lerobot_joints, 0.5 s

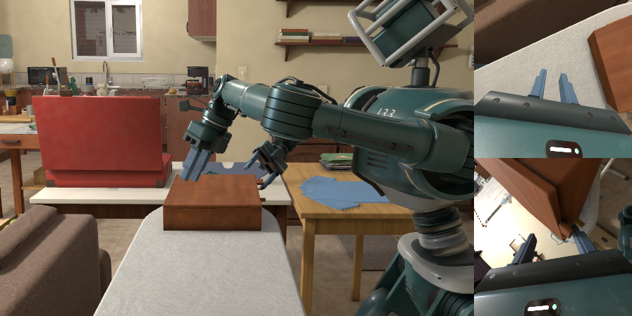R joints 71 109 -99 110 -12 48 -165, 347 -391 968, 54 74 -40, -62 3 -78, 69. L joints 103 10 -91 87 -101 85 -140, 528 -24 1061, 42 -1 -91, -54 -80 -24, 26. Torso joints 389. Base. Camera 473 1040 1319, -5 -98 -20, -100 4 1
{"right_j1.pos": 71.0, "right_j2.pos": 109.4, "right_j3.pos": -98.7, "right_j4.pos": 109.7, "right_j5.pos": -11.6, "right_j6.pos": 48.3, "right_j7.pos": -164.7, "right_grip.pos": 62, "left_j1.pos": 103.4, "left_j2.pos": 10.4, "left_j3.pos": -91.3, "left_j4.pos": 86.6, "left_j5.pos": -101.1, "left_j6.pos": 85.4, "left_j7.pos": -139.6, "left_grip.pos": 24, "t1.pos": 389.3, "forward.pos": 0.0, "left.pos": 0.0, "turn_left.pos": 0.0}

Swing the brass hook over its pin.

{"right_j1.pos": 71.5, "right_j2.pos": 108.1, "right_j3.pos": -101.3, "right_j4.pos": 108.3, "right_j5.pos": -9.9, "right_j6.pos": 48.5, "right_j7.pos": -168.0, "right_grip.pos": 62, "left_j1.pos": 103.4, "left_j2.pos": 10.3, "left_j3.pos": -91.3, "left_j4.pos": 86.6, "left_j5.pos": -101.1, "left_j6.pos": 85.4, "left_j7.pos": -139.6, "left_grip.pos": 24, "t1.pos": 389.3, "forward.pos": 0.0, "left.pos": 0.0, "turn_left.pos": 0.0}
